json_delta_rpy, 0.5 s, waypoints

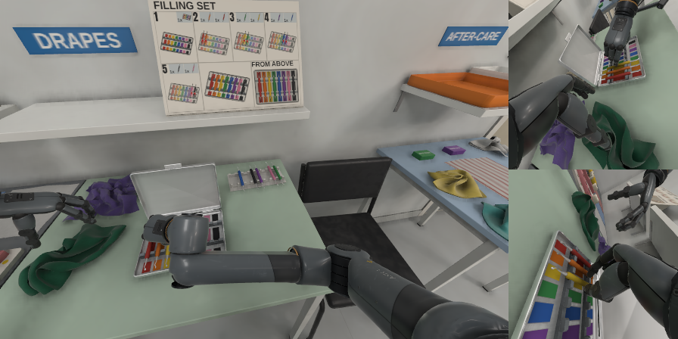R 482 199 828, 49 3 -87, 25 95 18, 5, tips 17 32 124, 25 61 125, 6 44 68, -13 41 61. L 478 429 911, -1 -1 -100, -58 82 0, 94, tips 17 9 123, 29 -102 125, 6 -102 125, -18 -102 121. Base. Head -8 38. Camera 136 -12 1322, 78 -11 -62, -14 -99 0

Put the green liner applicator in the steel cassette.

{"right": {"position": {"x": 29.1, "y": -190.5, "z": 28.3}, "rotation": {"roll": -0.5, "pitch": 0.0, "yaw": 0.0}, "thumb": {"thumb_x": 0.1, "thumb_y": 0.1, "thumb_z": 0.0}, "index": {"index_x": -0.2, "index_y": -0.3, "index_z": 0.0}, "middle": {"middle_x": 0.0, "middle_y": 0.0, "middle_z": 6.0}, "ring": {"ring_x": 0.0, "ring_y": -1.0, "ring_z": 5.0}}, "left": {"position": {"x": 0.0, "y": -0.2, "z": 0.1}, "thumb": {"thumb_x": 0.1, "thumb_y": 0.2, "thumb_z": 0.5}, "index": {"index_x": 0.1, "index_y": 0.1, "index_z": 0.0}, "middle": {"middle_x": 0.0, "middle_y": -0.3, "middle_z": 0.0}, "ring": {"ring_x": -0.2, "ring_y": -0.2, "ring_z": 0.0}}, "head": {"pan": 0.0, "tilt": -0.1}}
